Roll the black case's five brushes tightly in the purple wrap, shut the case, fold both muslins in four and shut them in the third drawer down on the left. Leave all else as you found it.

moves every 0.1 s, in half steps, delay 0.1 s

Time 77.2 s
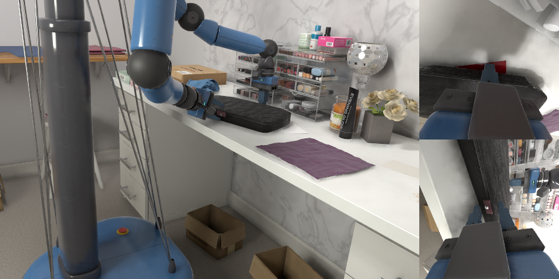C519 R515586575563540566528408529040e467533463 L559590616500600500573500432000e484506602

R507498500500496500500 L497500501
R507498504
R506500509 L498500499
R508500510 L498500499
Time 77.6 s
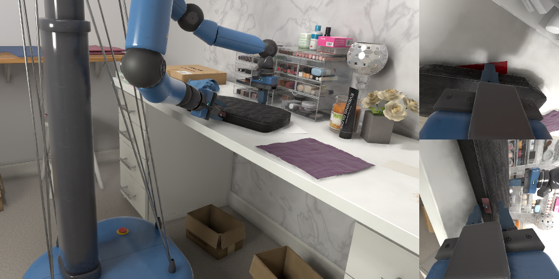C519 R517586575561540568527408530040e465532463 L558590617500600500574500433000e484507602

R508498510 L498500499
R506498509
L498500499
hold
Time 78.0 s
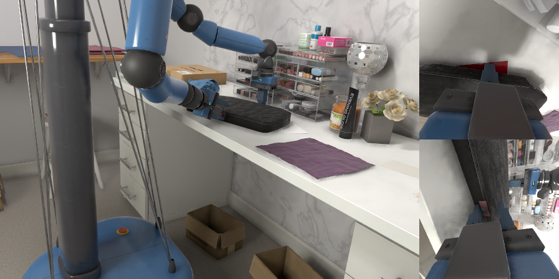C519 R518586577561540568527408530040e464533465 L558591616500600500574500433000e483508602

R500500500
hold
L498500499
R502500501 L498500496
R503500502 L496500495
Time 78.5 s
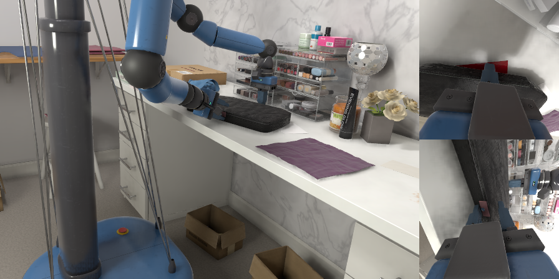C519 R518586577561540568527409530040e464533465 L558591616500600500574500433000e483508602

R506498506 L494502494
R506498509 L493504493
R505496510 L492504490
R509496512 L490506489
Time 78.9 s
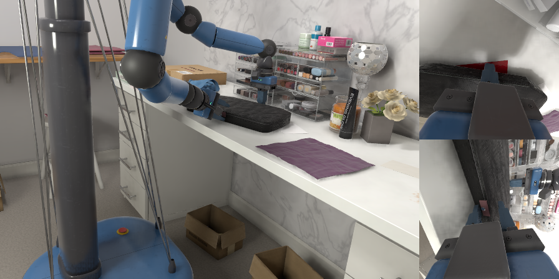C519 R519586577561541568528409531041e464533465 L558590616501600500574499433000e482509601

R510494514 L489506488
R511494516 L487506487
hold
L486508484
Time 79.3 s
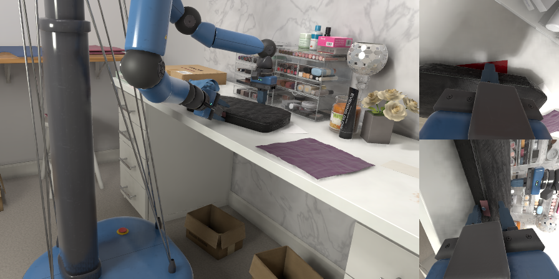C519 R519587577561543567529410532041e464533465 L558590616502600501574499433000e481510601

hold
hold
hold
R508490514 L489506491
R505490510 L493506493
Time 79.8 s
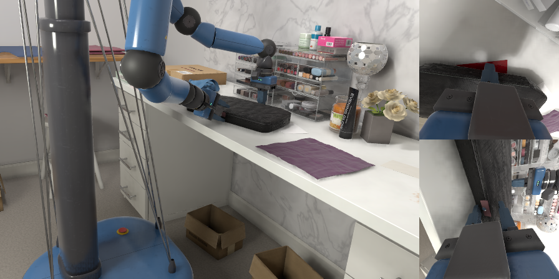C519 R519587577561543567529410532041e464533465 L558590616502600501574499433000e481510601

R503492507 L495502497
R501492503 L498500499
R501492503
R501492503 L498500499
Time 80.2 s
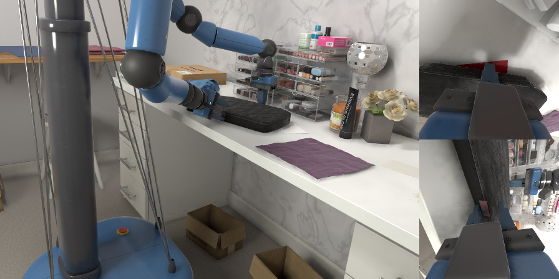C519 R519586577561541568528409530040e464533465 L558590616501600500574500433000e482509601

R501490503
R502490501
R503488502
R502488504
